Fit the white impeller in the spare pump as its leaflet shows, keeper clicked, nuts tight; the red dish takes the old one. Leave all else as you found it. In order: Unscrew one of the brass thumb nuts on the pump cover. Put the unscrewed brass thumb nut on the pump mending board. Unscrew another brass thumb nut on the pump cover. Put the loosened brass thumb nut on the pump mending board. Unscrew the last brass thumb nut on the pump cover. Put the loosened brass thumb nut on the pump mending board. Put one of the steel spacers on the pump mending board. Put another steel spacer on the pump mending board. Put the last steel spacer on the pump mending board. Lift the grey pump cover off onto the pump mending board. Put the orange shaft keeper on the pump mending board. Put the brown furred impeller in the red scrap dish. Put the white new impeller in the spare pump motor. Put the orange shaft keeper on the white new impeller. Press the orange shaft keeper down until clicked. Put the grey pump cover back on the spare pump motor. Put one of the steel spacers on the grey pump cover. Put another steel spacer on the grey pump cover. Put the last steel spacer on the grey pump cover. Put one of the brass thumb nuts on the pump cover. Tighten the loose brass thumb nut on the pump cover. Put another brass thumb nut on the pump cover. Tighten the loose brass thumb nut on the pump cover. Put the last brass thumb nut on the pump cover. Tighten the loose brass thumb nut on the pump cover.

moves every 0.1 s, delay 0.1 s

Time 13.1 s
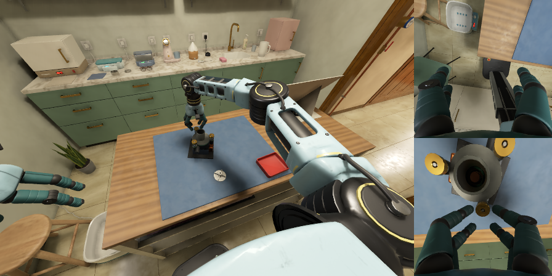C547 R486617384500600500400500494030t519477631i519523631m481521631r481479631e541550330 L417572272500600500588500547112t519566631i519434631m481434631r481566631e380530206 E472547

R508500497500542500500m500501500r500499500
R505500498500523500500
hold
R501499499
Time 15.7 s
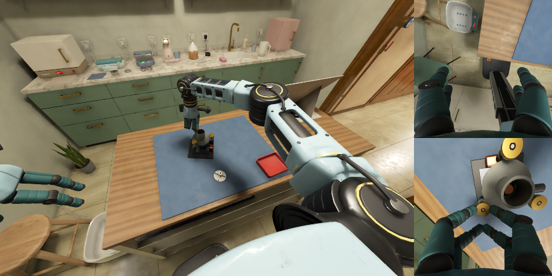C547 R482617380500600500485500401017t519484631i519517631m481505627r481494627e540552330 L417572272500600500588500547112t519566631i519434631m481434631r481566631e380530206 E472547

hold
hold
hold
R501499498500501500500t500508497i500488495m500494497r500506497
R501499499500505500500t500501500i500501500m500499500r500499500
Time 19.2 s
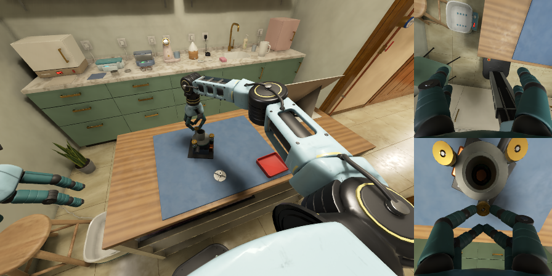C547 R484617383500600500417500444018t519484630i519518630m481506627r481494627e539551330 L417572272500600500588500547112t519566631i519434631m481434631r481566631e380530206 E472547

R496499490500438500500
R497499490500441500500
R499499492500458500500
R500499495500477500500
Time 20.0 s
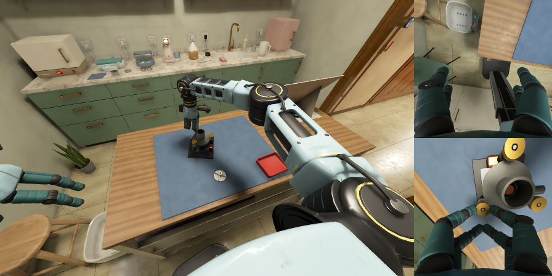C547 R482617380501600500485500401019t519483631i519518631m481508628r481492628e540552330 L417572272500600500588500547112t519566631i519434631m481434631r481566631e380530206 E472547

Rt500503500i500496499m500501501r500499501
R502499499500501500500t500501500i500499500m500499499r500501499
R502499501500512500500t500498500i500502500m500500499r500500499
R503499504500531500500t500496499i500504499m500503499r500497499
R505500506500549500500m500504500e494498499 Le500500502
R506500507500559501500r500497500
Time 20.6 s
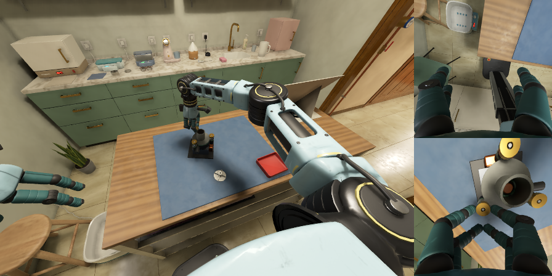C547 R482617381501600500466500406025t519480631i519521631m481509627r481491627e539552330 L417572272500600500588500547112t519566631i519434631m481434631r481566631e380530206 E472547

R507499506500562501500m500507501r500494501
R508499506500563500500i500500501m500509503r500491503
R510499504500563500500t500499501m500509503r500491503
R511499502500563500500m500507502r500492503
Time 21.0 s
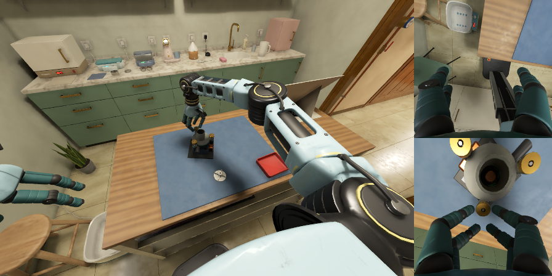C547 R484617383500600499413500451028t519478630i519522630m481516629r481485629e539551330 L417572272500600500588500547112t519566631i519434631m481434631r481566631e380530206 E472547

R511499501500563500500
R511499499500563500500m500503501
R509499498500552500500
R506499497500532500500r500499500
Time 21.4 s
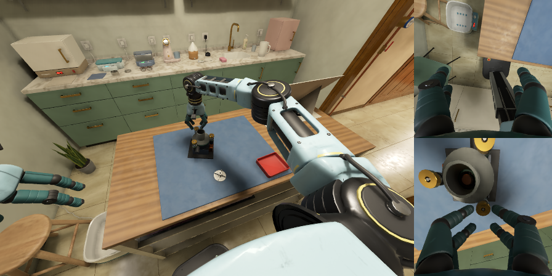C547 R487617384500600500402500521029t519477631i519522631m481521631r481479631e543550331 L417572272500600500588500547112t519566631i519434631m481434631r481566631e380530206 E472547

Rr500499500
hold
R501500499
hold
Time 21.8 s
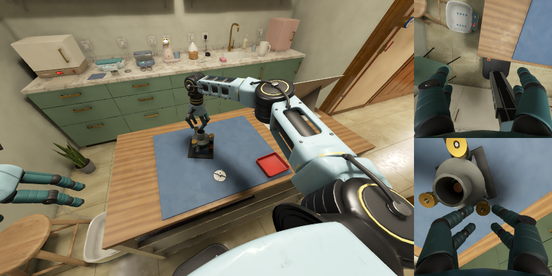C547 R488617383500600500408500540029t519477631i519522631m481522631r481478631e543550331 L417572272500600500588500547112t519566631i519434631m481434631r481566631e380530206 E472547

Rt500505500i500495500m500495500r500505500
hold
R501499499500499500500t500506500i500495500m500494500
R501499499500498500500t500501500i500500499m500495500r500505500
Rt500504499i500495499m500496499r500504499
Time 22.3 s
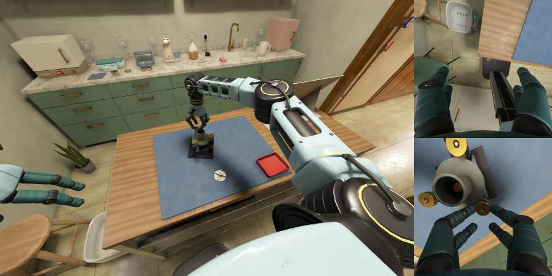C547 R488617383500600500408500539022t519481632i519520631m481517631r481482631e543550331 L417572272500600500588500547112t519566631i519434631m481434631r481566631e380530206 E472547

R500499499500498500500t500508497i500487496m500490496r500510497
R500499499500495500500t500513495i500480492m500484492r500516493
R497499499500478500500t500513495i500479492m500484493r500515493
R494499499500460500500t500514495i500479492m500488495r500511495
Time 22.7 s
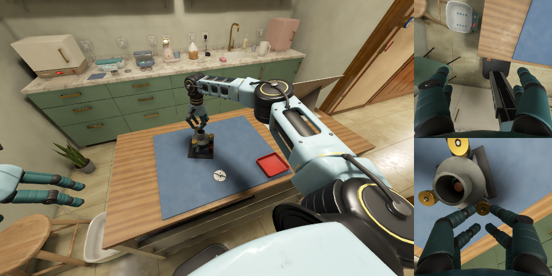C547 R488617384500600500406500535019t519483631i519518631m481506627r481493627e543550331 L417572272500600500588500547112t519566631i519434631m481434631r481566631e380530206 E472547

R492499498500446500500
R491499497500440500500i500479491
R491499495500438500500m500492496
R492499494500437500500
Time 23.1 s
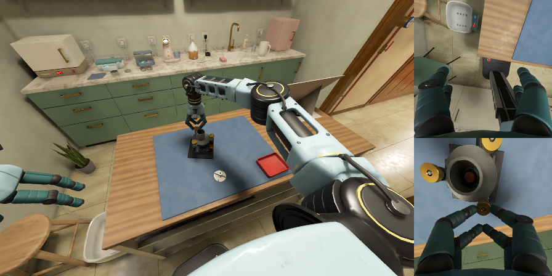C547 R486617384500600499403500477019t519483631i519518631m481505627r481493627e540551330 L417572272500600500588500547112t519566631i519434631m481434631r481566631e380530206 E472547

R493499492500437501500
R494499491500438501500
R496499490501438500500
R498499489501441500500
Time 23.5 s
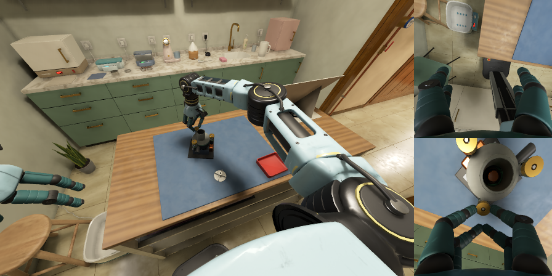C547 R483617382500600499442499418019t519483631i519518631m481505627r481493627e539552330 L417572272500600500588500547112t519566631i519434631m481434631r481566631e380530206 E472547

R500499492500457500500
R501499495
hold
R502499498500498500500
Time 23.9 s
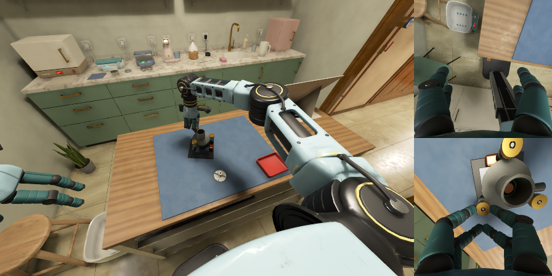C547 R482617380500600500484500401019t519483631i519518631m481505627r481493627e540552330 L417572272500600500588500547112t519566631i519434631m481434631r481566631e380530206 E472547

hold
hold
hold
R503499499500501500500t500507498i500489496m500496498r500504498
R503499500500505500500t500501500i500501500m500499500r500499500
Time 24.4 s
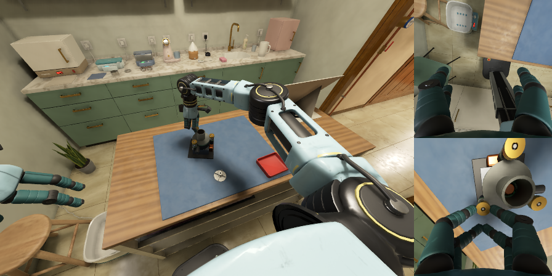C547 R482617380500600500485500401019t519483631i519518631m481505627r481493627e540552330 L417572272500600500588500547112t519566631i519434631m481434631r481566631e380530206 E472547

R504499502500522500500t500498500i500502500m500502500r500498500
R504499505500540500500t500496500i500504500m500504500r500496500e493498498
R506500507500555500500t500495499i500505499m500510501r500492501
R507499507500561500500t500495500i500504500m500512503r500490503
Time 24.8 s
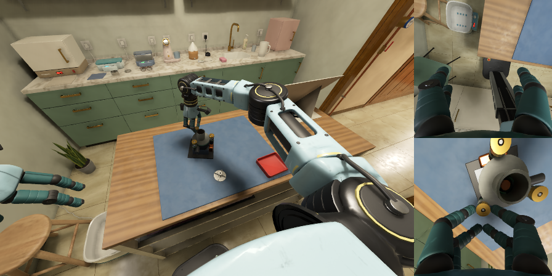C547 R483617381500600500451500413027t519479631i519522631m481509628r481489628e539551330 L417572272500600500588500547112t519566631i519434631m481434631r481566631e380530206 E472547

R508499506500563500500t500498500i500501500m500512503r500490503
R509499505500563500500i500499500r500492502
R510499503500562500500m500505501r500495501
R511499501500562500500i500499500m500503501
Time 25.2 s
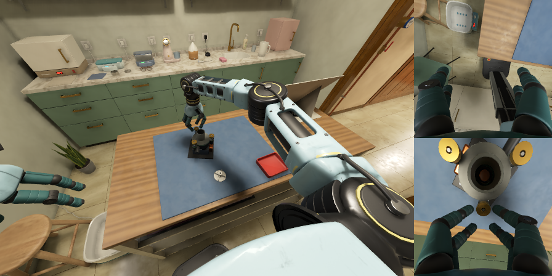C547 R485617384500600500405500468030t519477631i519523631m481520630r481479631e540551330 L417572272500600500588500547112t519566631i519434631m481434631r481566631e380530206 E472547

R511499499500563500500
R510499498500560500500
R508499498500543500500m500501500r500499500
hold
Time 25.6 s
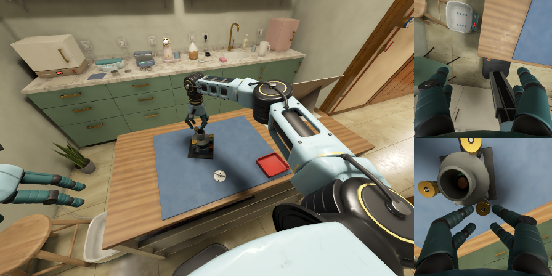C547 R488617384500600500406500533030t519477631i519523631m481522631r481478631e543550331 L417572272500600500588500547112t519566631i519434631m481434631r481566631e380530206 E472547

hold
hold
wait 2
Rt500505500i500496500m500495500r500504500
R500500499500499500500
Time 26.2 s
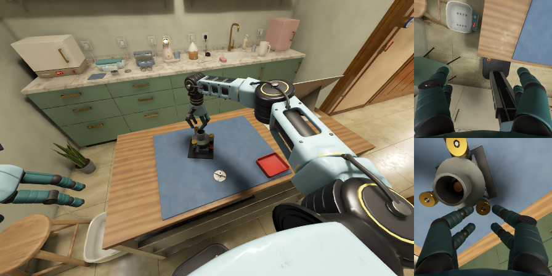C547 R489617384500600500408500540028t519478631i519522631m481522631r481478631e543550331 L417572272500600500588500547112t519566631i519434631m481434631r481566631e380530206 E472547

R500500499500498500500t500505500i500496500r500504500
Rt500505500i500496500m500495500r500504500
R501499499500498500500t499500500i500495500r500504500
R500499499500495501500t500501500i500499500m500499500r500500501
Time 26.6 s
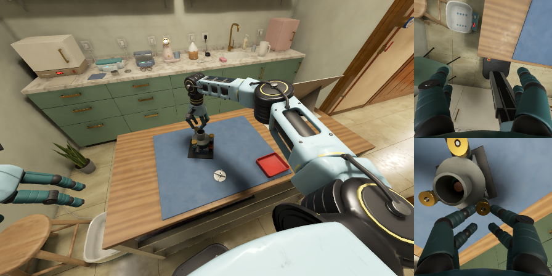C547 R488617384500600500407500538021t519482632i519519631m481516631r481483631e543550331 L417572272500600500588500547112t519566631i519434631m481434631r481566631e380530206 E472547

R497500499500479500500t500506498i500492498m500494498r500506498
R494500500500460500500t500512496i500485494m500487495r500513495
R492500499500446500500t500514494i500480491m500483492r500518492
R491499498501440500500r500513494
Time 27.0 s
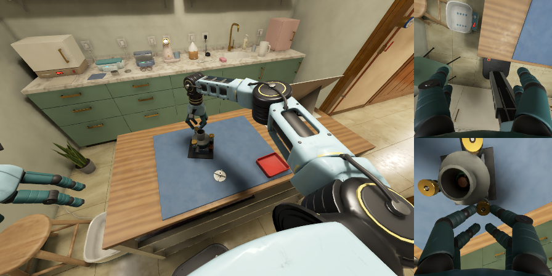C547 R487617384500600499400500503019t518483631i519518631m481506627r481493627e541551330 L417572272500600500588500547112t519566631i519434631m481434631r481566631e380530206 E472547

R491499496501438500500t500514495i500479492m500491496r500509496
R492499494501438500500
R493499493500438500500
R494499491500438500500
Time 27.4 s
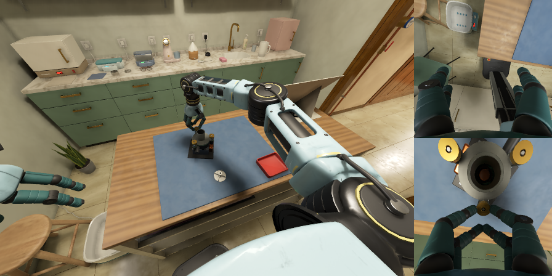C547 R484617383500600500423500436018t518484631i519518631m481505627r481494627e539552330 L417572272500600500588500547112t519566631i519434631m481434631r481566631e380530206 E472547

R495499490500438500500
R497499490500441500500
R499499492500458500500
R501499495500477500500
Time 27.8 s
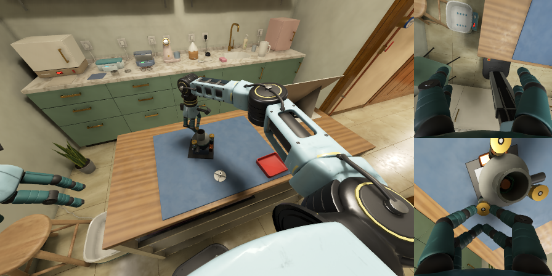C547 R482617380500600500478500402018t518484631i519518631m481505627r481493627e540552330 L417572272500600500588500547112t519566631i519434631m481434631r481566631e380530206 E472547

hold
hold
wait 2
R502499499500501500500t500507498i500489496m500496498r500504498
R502499499500505500500t501500500i500499500m500501500r500501500
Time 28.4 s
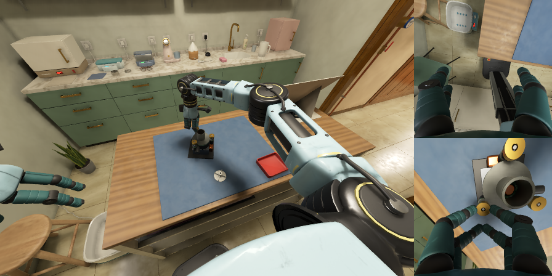C547 R482617380500600500485500401018t518484631i519518631m481505627r481493627e540552330 L417572272500600500588500547112t519566631i519434631m481434631r481566631e380530206 E472547

R503499502500522500500t500498500i500502500m500502500r500498500e495497499 Le500501502
R504499505500540500500t500496500i500504500m500504500r500496500
R505499507500555500500t500495499i500506499m500509501r500491501
R506499508500561500500t500495500i500505500m500512503r500489503
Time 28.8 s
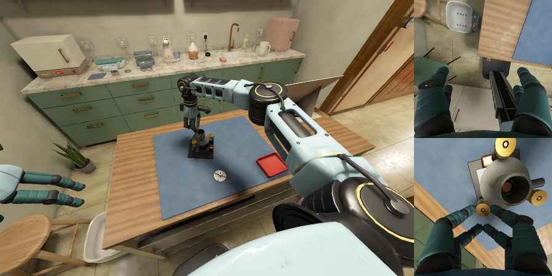C547 R483617381500600499459500409024t519480631i519521631m481508627r481491628e539551330 L417572272500600500588500547112t519566631i519434631m481434631r481566631e380530206 E472547

R507499506500562500500t500498500i500501500m500511503r500490503
R509500505500562500500m500508502r500492502
R510500503501563500500m500505501r500495501
R511499502501563500500
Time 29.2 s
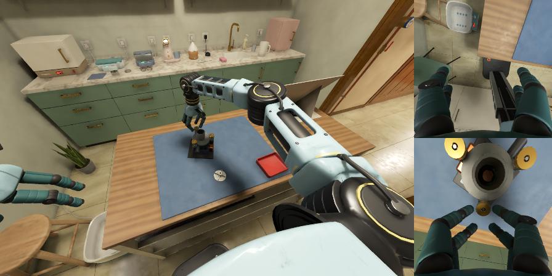C547 R485617383500600499409500459030t519477631i519523631m481520630r481480630e540551330 L417572272500600500588500547112t519566631i519434631m481434631r481566631e380530206 E472547

R511499500500563500500m500502501
R511499498500559501500
R508500497500543500500
R505500498500523500500
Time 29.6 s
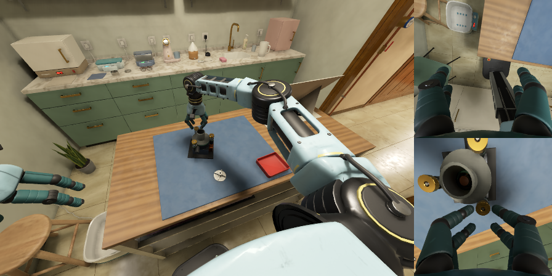C547 R488616384500600500404500528029t519477631i519522631m481522631r481478631e543550331 L417572272500600500588500547112t519566631i519434631m481434631r481566631e380530206 E472547

R502499498
hold
hold
hold
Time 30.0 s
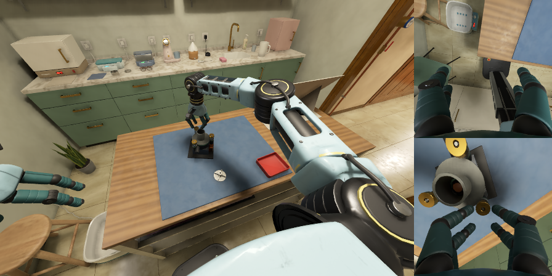C547 R488616384500600500408500540029t519477631i519522631m481522631r481478631e543550331 L417572272500600500588500547112t519566631i519434631m481434631r481566631e380530206 E472547

Rt500505500i500495500m500494500r500504501
R501500499500499500500
R501500499500498500500t500505500i500495500r500504500
Rt500505500i500495500m500495500r500505500
R500499499500498500500t500504499i500493498m500493498r500507498
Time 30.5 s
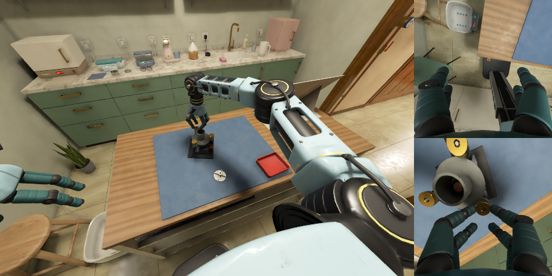C547 R488617384500600500408500538021t519482631i519519632m481517631r481482631e543550331 L417572272500600500588500547112t519566631i519434631m481434631r481566631e380530206 E472547

R500499499500494500500t500508497i500486495m500487495r500513495
R497499500500478500500t500512495i500480491m500483492r500517492
R494499500500460500500
R492499499500446500500t500513495i500478491m500490495r500511495
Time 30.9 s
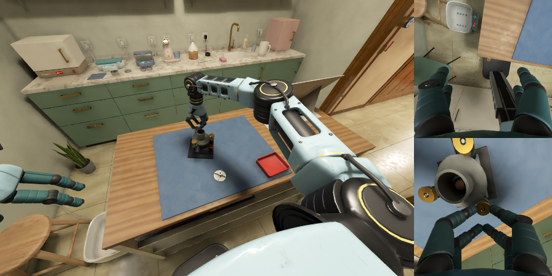C547 R487617384500600500402500519018t519484631i519517631m481505627r481494627e542550330 L417572272500600500588500547112t519566631i519434631m481434631r481566631e380530206 E472547

R491499498500440500500i500479491r500509496
R491499496500439500500
R492499494500438500500
R493499493500438501500
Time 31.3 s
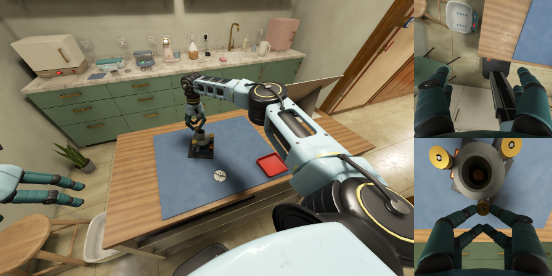C547 R484617383500600499413500451018t519484631i519517631m481505627r481494627e539551330 L417572272500600500588500547112t519566631i519434631m481434631r481566631e380530206 E472547

R494499491500438501500
R496499490501438500500
R498499490501441500500
R500499492500458500500
